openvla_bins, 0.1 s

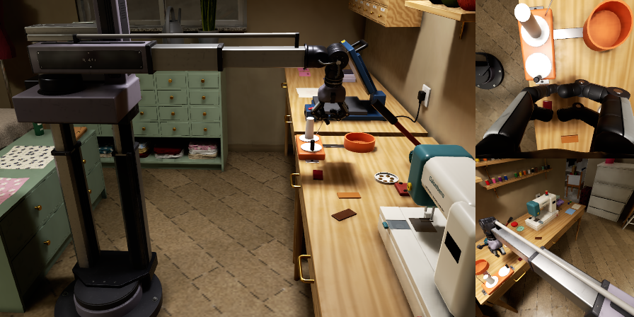R 325 -134 1469, 2 79 61, 99 5 -9, 0, tips 0 0 147, 18 12 109, -18 11 108, -18 -11 108. Camera 1413, -2 -91 -42

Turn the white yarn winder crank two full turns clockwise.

128 136 132 128 128 128 0 128 128 128 128 128 128 128 128 128 128 128 128
